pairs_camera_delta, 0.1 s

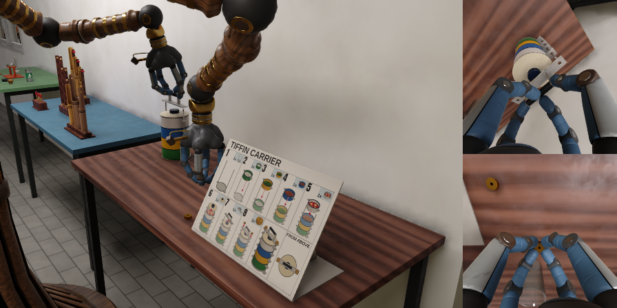R -88 75 1316, -1 94 34, 14 -34 93, 14, tips 0 -18 178, 17 0 178, 0 16 178, -17 -1 177. L -219 -232 1603, 21 86 47, -60 -27 75, 62, tips 0 39 179, 11 -1 166, -1 -43 179, -12 0 166. Base. Camera 581, 0 -94 -34

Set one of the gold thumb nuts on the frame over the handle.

R: position x=+0 y=+0 z=+0 grip=-14 thumb thumb_x=+1 thumb_y=+19 thumb_z=-12 index index_x=-29 index_y=+0 index_z=-20 middle middle_x=+1 middle_y=-28 middle_z=-19 ring ring_x=+27 ring_y=+1 ring_z=-18 | L: position x=-1 y=+8 z=+4 rotation rx=+0.4 ry=+0.1 rz=-0.2 grip=-15 thumb thumb_x=+0 thumb_y=-22 thumb_z=-10 index index_x=-4 index_y=-1 index_z=-2 middle middle_x=+2 middle_y=+34 middle_z=-15 ring ring_x=+0 ring_y=+0 ring_z=+0 | base forward=+0 left=+0 turn_left=+0.0
